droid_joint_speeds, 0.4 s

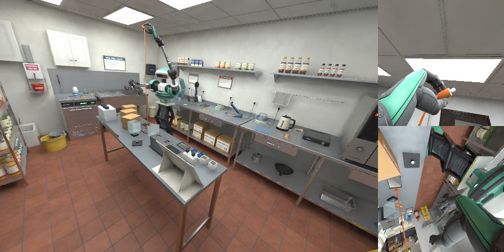R joints 79 61 -66 113 -45 72 4, 385 -54 1317, 28 93 -22, -74 7 -67, 70, tips 15 4 124, 24 89 125, 7 89 125, -10 41 66, -21 39 60. L joints 144 20 -65 40 -122 31 -120, 457 147 2030, 82 -56 11, -18 -43 -88, 16, tips 14 -31 124, 23 -61 125, 6 -62 125, -10 -43 56, -22 -42 51. Torso joints 450. Base. Camera 1564 1535 1679, -77 -50 -38, -57 81 9

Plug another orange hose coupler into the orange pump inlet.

[-0.27, 0.01, -0.10, 0.24, 0.00, -0.48, 0.15, 0.27, 0.000, 0.000, 0.000, 0.000, 0.000, 0.000, 0.000, 0.000, 0.000, 0.000, 0.000, 0.000, 0.000, 0.000, 0.000, 0.04, 0.03, -0.02, 0.13, -0.12, 0.02, 0.14, 0.99, 0.000, 0.000, 0.000, 0.000, 0.000, 0.000, 0.000, 0.000, 0.000, 0.000, 0.000, 0.000, 0.000, 0.000, 0.000, 0.000, 0.000, 0.000, 0.000]
